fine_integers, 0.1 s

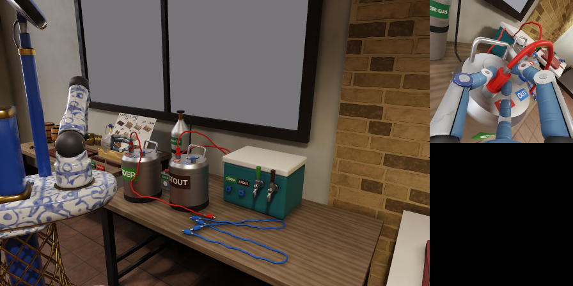R 347 330 304, 94 -30 -15, -30 -95 1, 23, tips 0 -16 148, 22 9 148, -9 16 146. Base. Camera 89 -1319 752, 41 87 -26, 91 -42 1
34684,33002,30361,22172,-3317,19010,2275,0,-1583,14842,2228,938,14827,-888,1579,14593,0,0,0

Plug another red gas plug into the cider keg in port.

34665,33001,30735,21947,-2535,18505,2075,0,2030,12420,1891,-952,14239,-1007,-926,14022,-23,11,0
